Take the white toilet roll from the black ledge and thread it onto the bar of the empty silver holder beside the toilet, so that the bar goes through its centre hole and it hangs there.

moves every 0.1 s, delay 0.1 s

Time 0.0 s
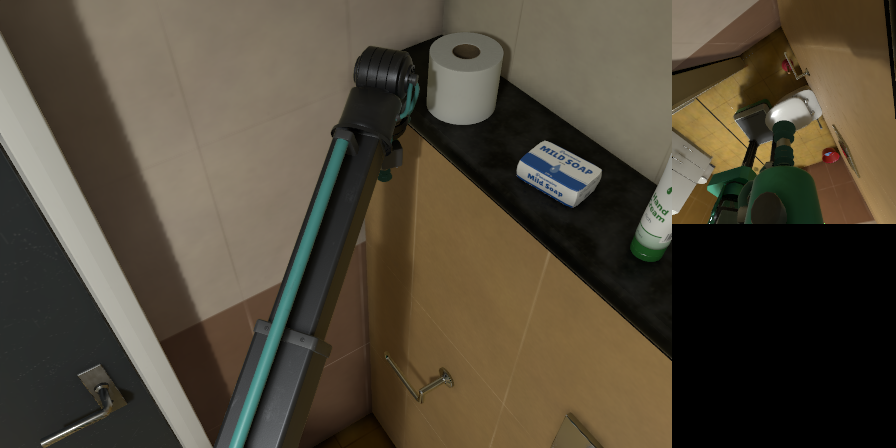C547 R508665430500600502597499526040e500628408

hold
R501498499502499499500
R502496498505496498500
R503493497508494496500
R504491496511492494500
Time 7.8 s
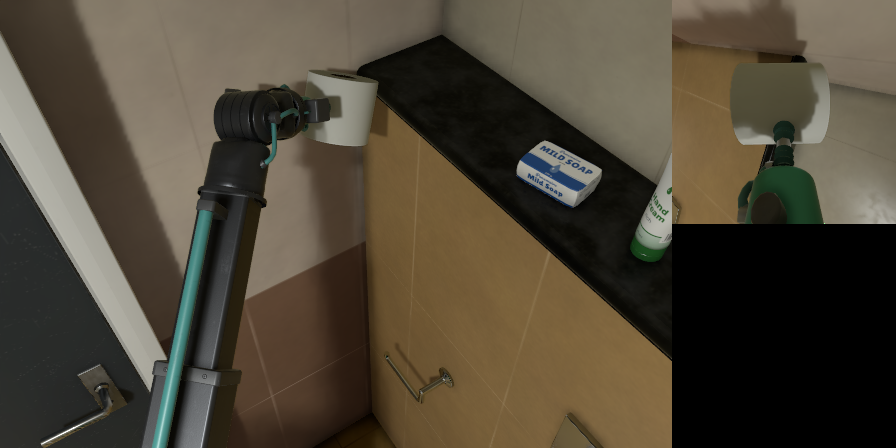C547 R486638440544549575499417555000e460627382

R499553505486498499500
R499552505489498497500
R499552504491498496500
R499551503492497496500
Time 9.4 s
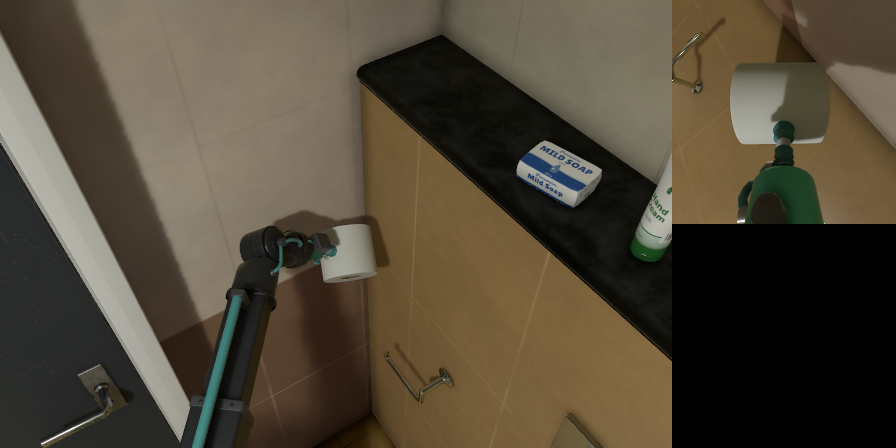C547 R483732446556566549467464587000e452700397

R497553503490494491500
R498552503490494491500
R498553503490493491500
R499552503490492492500
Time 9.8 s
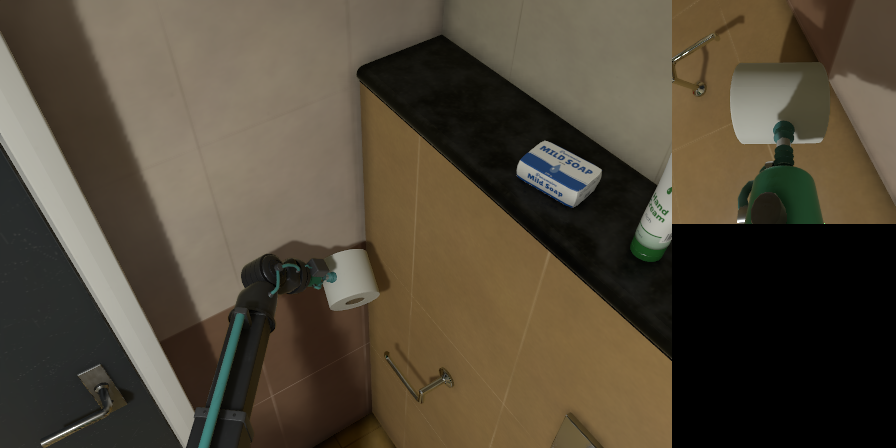C547 R482752447561565545457480588000e449721401

R500552502490492494500
R502552503490492495500
R504553505489491495500
R506552507489492496500
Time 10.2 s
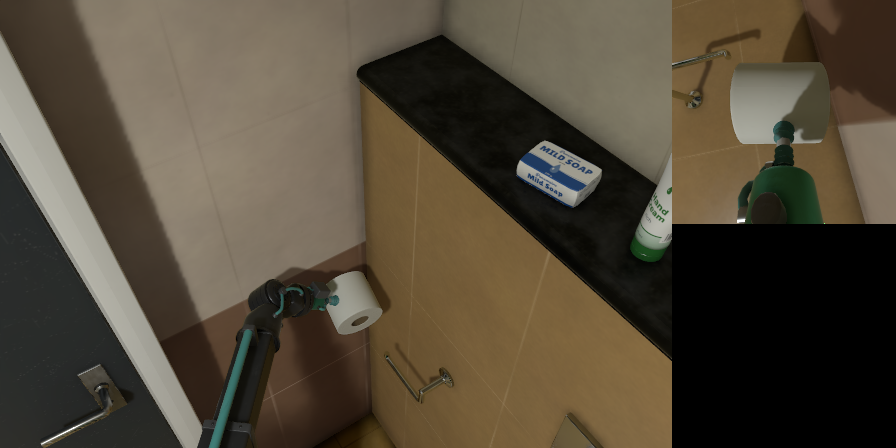C547 R482778449563565543444500583000e448741403

R508551508490493496500
R510548508493495496500
R511542508495497497500
R509532507497498499500
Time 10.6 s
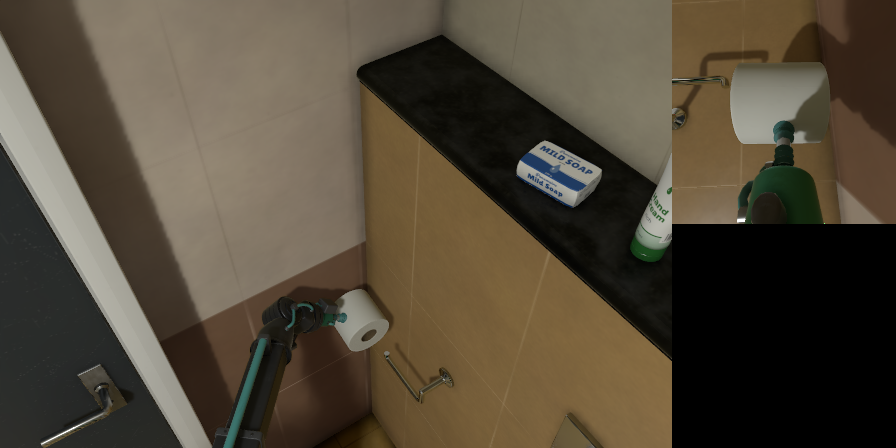C547 R486800452563566540437514577000e451760408

R506521505
R503510502
hold
hold
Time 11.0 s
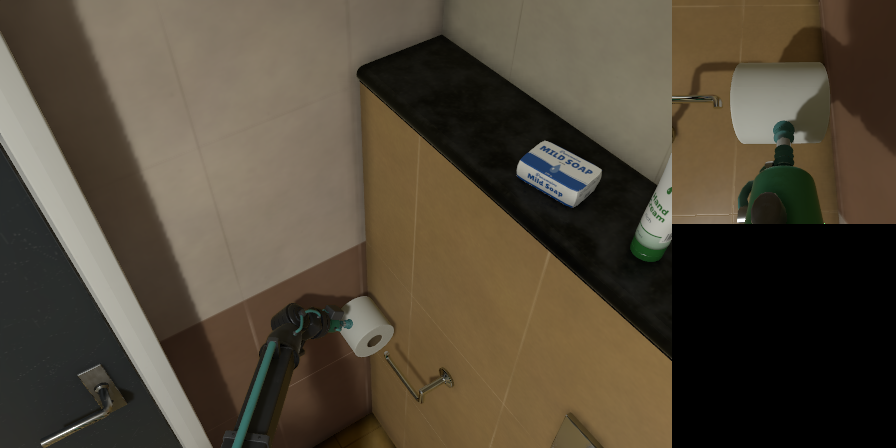C547 R488808454563567540436515576000e454769411

hold
R503501496499500499500
R507503491
R510504487
R511504486
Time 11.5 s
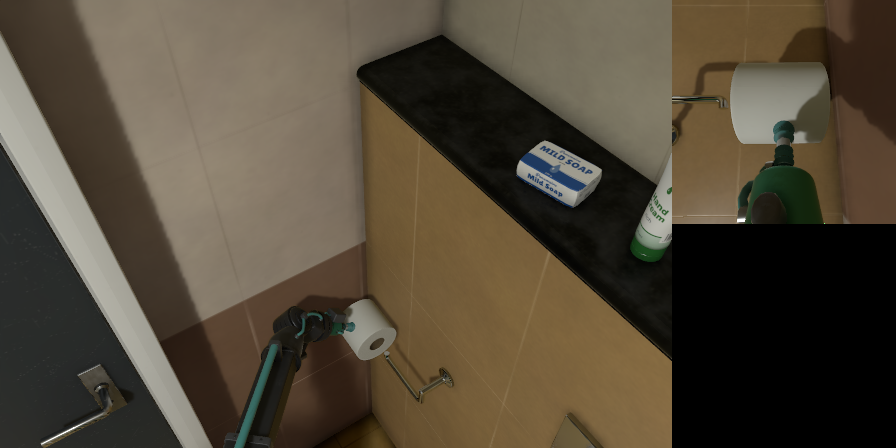C547 R490809452564567539436516575000e455770410

R510502485499500500500
R509500484
R510499481
R511499479
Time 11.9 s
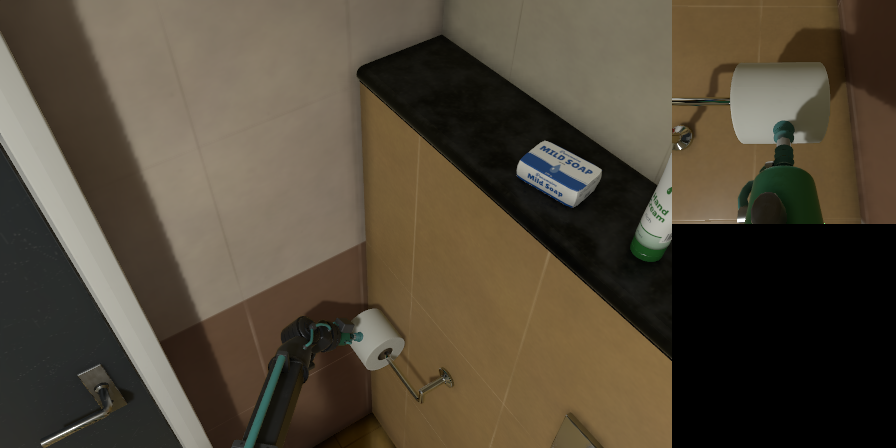C547 R494809446563567538436517575000e459771404

R513499476
R514499474
R515500472
R515500473
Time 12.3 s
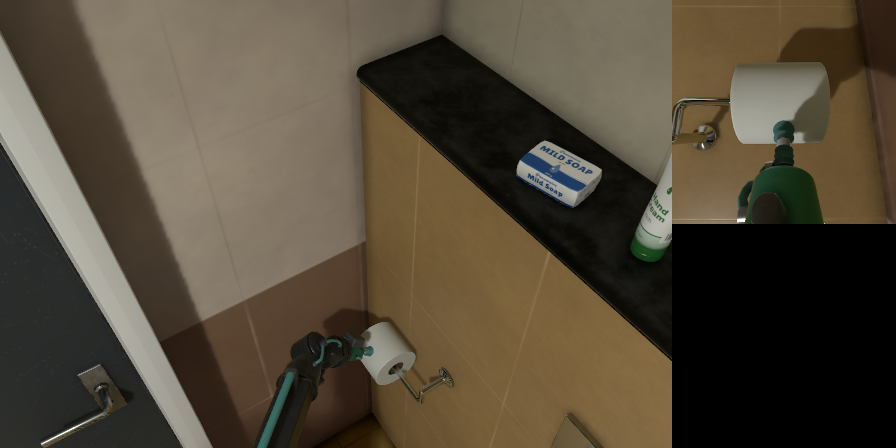C547 R500809435563567538436517575000e464770395

R514500474
R513500474
R512501478
R509503484
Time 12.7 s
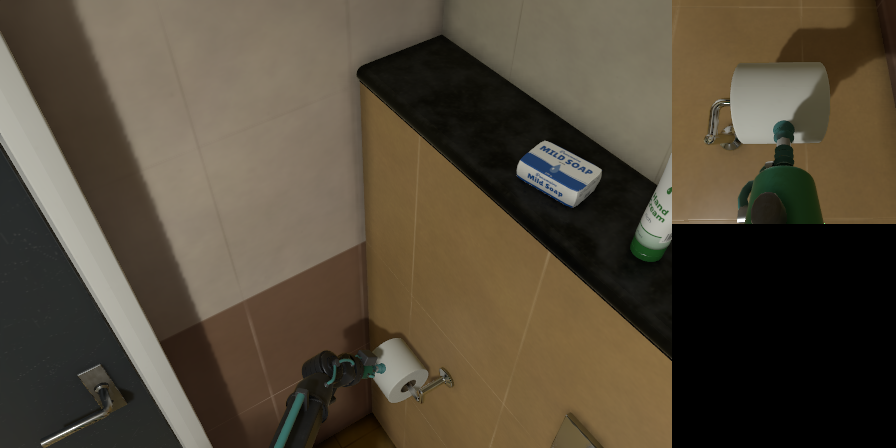C547 R507810424563567538436517575000e469770384

R505506491
R503509495
R501508498
R500505500
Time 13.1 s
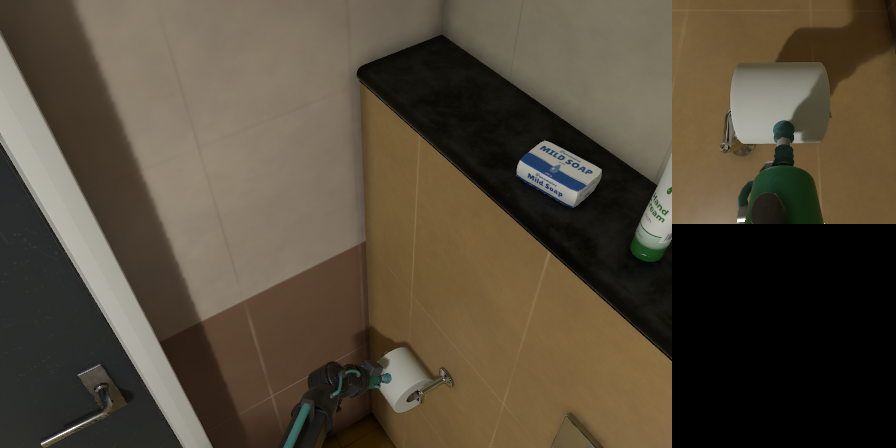C547 R509812421564567538436517575000e472772379

R500502500
hold
hold
R500500500
R500500500500500500530
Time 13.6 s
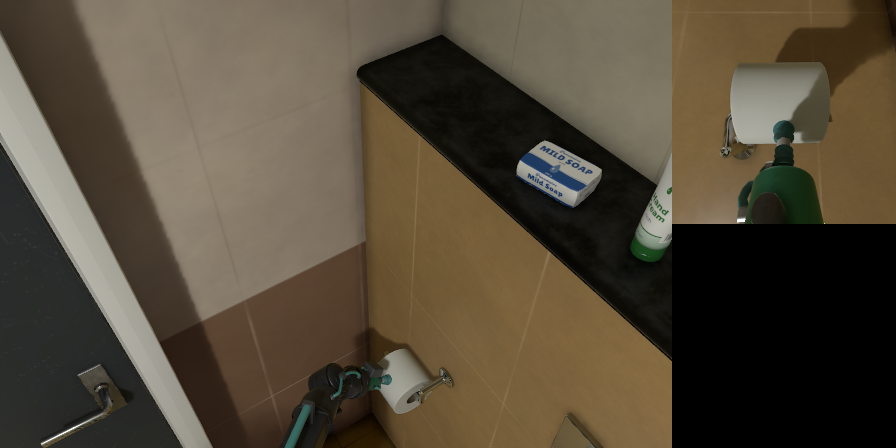C547 R509814421564567538436517575000e472774379

hold
hold
hold
hold
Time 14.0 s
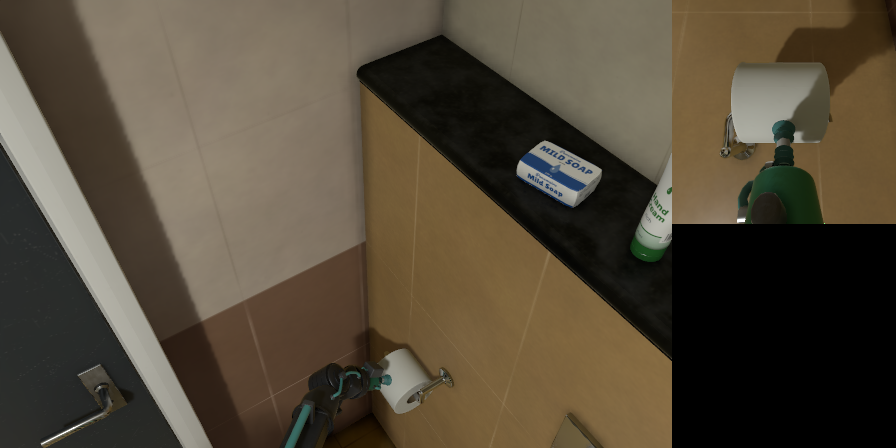C547 R509814421564567539436517575040e472774379

hold
R499500500
R496496498
R491491495
R485484491
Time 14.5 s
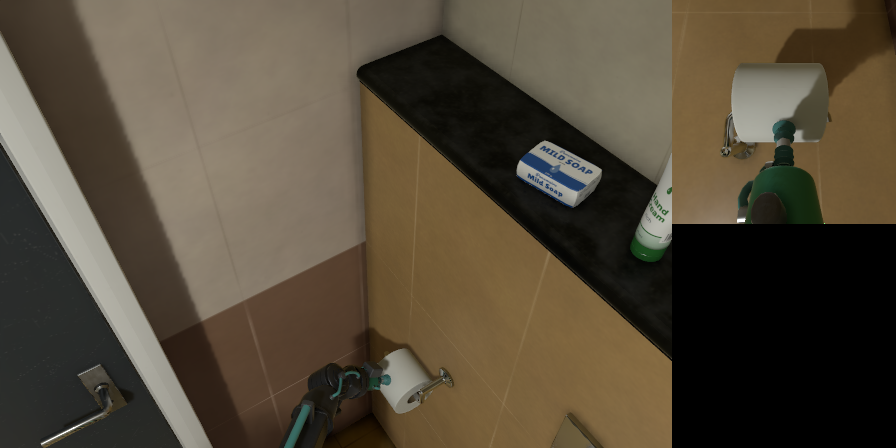C547 R508813420564567538436517575040e471773379

R480479488
R477476487
R477476487
R480480489
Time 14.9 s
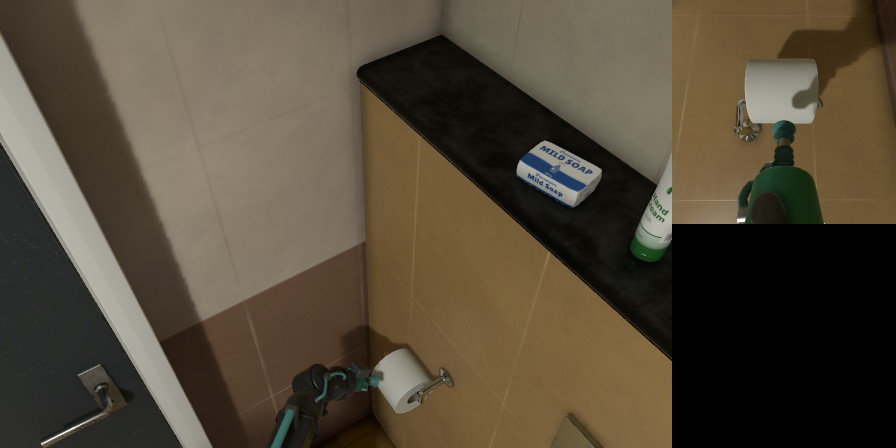C547 R501805415563567539436517575040e464766374

R485485492
R493492496
hold
R500500500
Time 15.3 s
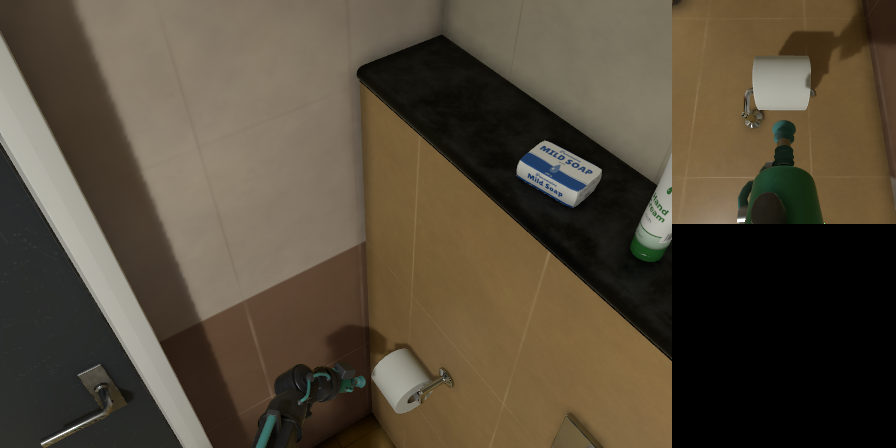C547 R494798412564567538436517575040e458760369

hold
hold
hold
hold
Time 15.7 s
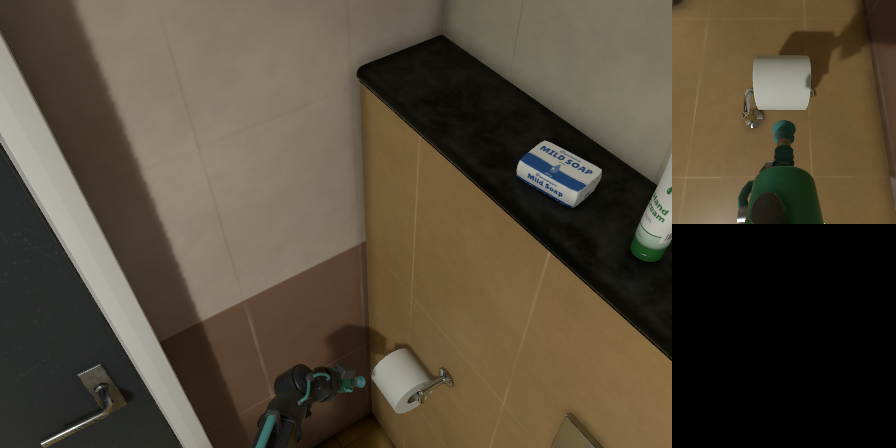C547 R494798412564567538436517575040e458760369

hold
hold
hold
hold
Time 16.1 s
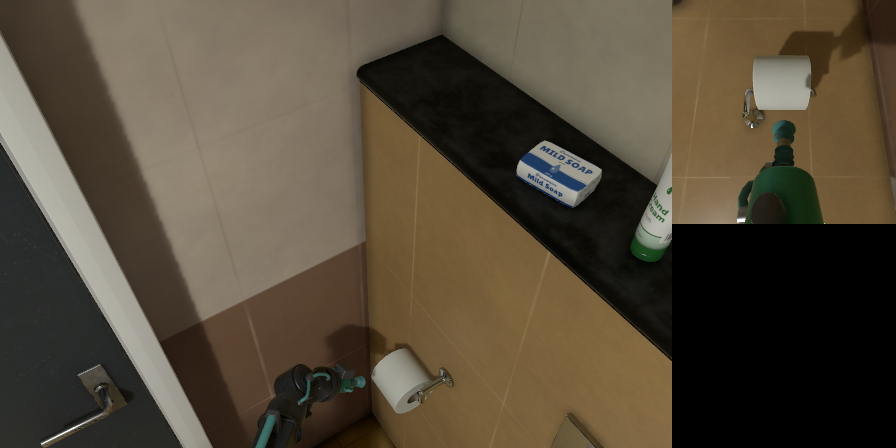C547 R494798412564567538436517575040e458760369

done
